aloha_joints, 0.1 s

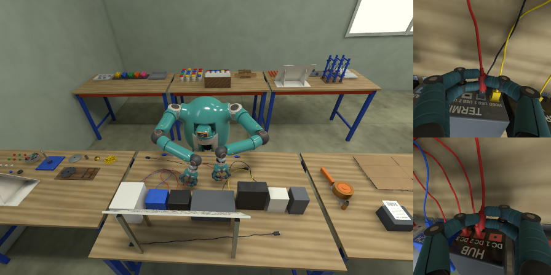R joints 99 33 -85 79 87 -96 -17, 507 -101 919, 0 -32 -95, 13 94 -32, 5, tips 0 -11 128, 12 11 129, -12 10 130. L joints 86 50 -66 98 85 -91 -18, 484 124 943, 4 1 -100, -11 99 0, 5, tips 0 12 128, 12 -11 130, -12 -10 130. Torso joints 474. Base. Camera 1312 119 1966, -78 -7 -63, -6 100 -4
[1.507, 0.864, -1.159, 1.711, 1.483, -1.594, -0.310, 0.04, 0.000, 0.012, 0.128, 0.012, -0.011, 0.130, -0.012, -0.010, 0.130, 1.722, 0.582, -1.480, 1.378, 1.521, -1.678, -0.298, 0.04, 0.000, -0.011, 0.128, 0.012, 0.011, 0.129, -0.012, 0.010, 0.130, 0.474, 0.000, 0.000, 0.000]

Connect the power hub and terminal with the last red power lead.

[1.512, 0.827, -1.197, 1.632, 1.459, -1.545, -0.427, 0.00, 0.000, -0.009, 0.112, 0.012, 0.008, 0.118, -0.012, 0.009, 0.117, 1.709, 0.523, -1.499, 1.278, 1.475, -1.642, -0.413, 0.00, 0.000, 0.008, 0.114, 0.012, -0.008, 0.117, -0.012, -0.008, 0.118, 0.474, 0.000, 0.000, 0.000]
